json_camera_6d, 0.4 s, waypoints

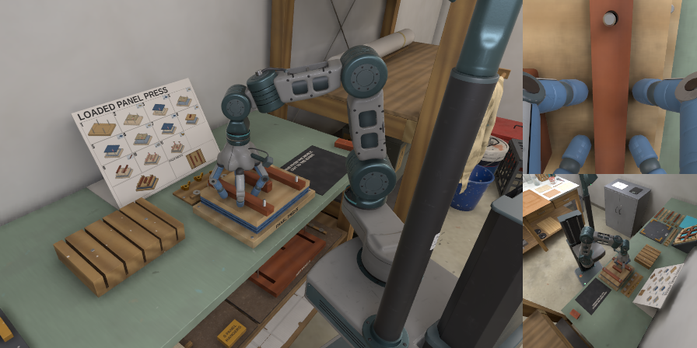R -61 50 994, -2 84 54, -99 4 -10, 63, tips 0 -41 157, 41 0 157, 0 41 157, -41 0 157. Base. Camera 666, 2 -84 -54
{"arm": {"position": [-0.061, 0.050, 0.994], "rotation": [0.104, 0.537, -0.837, -0.994, 0.042, -0.096], "gripper": 0.063, "thumb": [0.000, -0.041, 0.157], "index": [0.041, 0.000, 0.157], "middle": [0.000, 0.041, 0.157], "ring": [-0.041, 0.000, 0.157]}, "base": [0.000, 0.000, 0.000]}

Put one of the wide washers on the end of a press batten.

{"arm": {"position": [-0.061, 0.037, 0.986], "rotation": [0.103, 0.537, -0.837, -0.995, 0.042, -0.095], "gripper": 0.065, "thumb": [0.000, -0.042, 0.157], "index": [0.042, 0.000, 0.157], "middle": [0.000, 0.043, 0.157], "ring": [-0.042, 0.000, 0.157]}, "base": [0.000, 0.000, 0.000]}
